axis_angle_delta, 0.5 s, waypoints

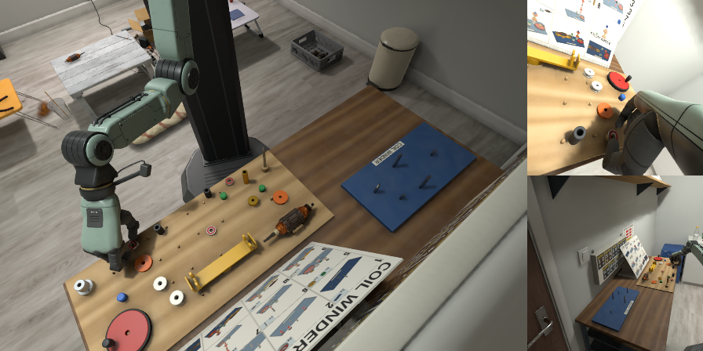R 596 -258 13, -1 0 -100, 96 -28 -1, 13, tips 22 34 129, 23 79 130, 8 52 89, -13 49 80. Base. Camera 902 35 673, -54 9 -84, 23 97 -5

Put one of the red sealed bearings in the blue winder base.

position: 0.0 0.0 -0.6; rotation: -0.52 -0.84 -0.14 0.2; thumb: 0.0 -0.1 0.1; index: 0.0 -0.1 0.0; middle: 0.0 0.0 0.1; ring: 0.0 0.1 0.0
base: 0.0 0.0 0.0
